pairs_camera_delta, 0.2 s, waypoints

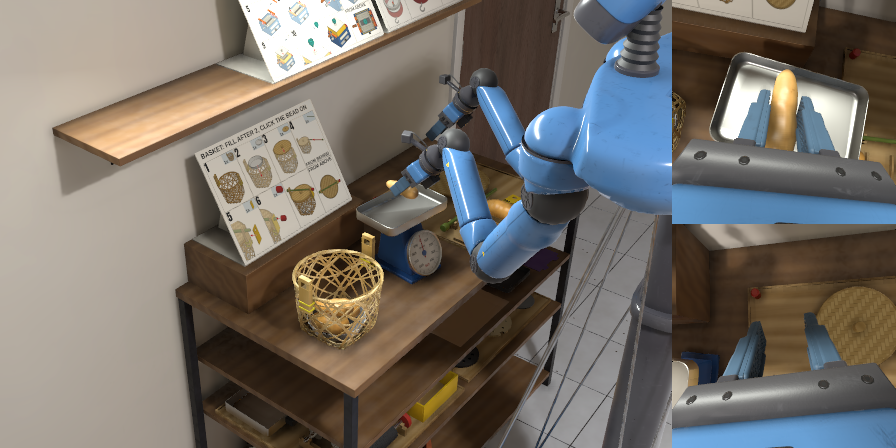R 286 -264 2468, -49 51 70, 55 -44 71, 45. L 167 -95 2215, -50 42 75, 65 -39 65, 32. Base. Camera 2140, 0 -85 -53

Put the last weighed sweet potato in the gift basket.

L: position x=-37 y=+23 z=-49 rotation rx=-0.5 ry=-3.7 rz=-1.7 grip=-10 | base forward=+0 left=+0 turn_left=+0.0
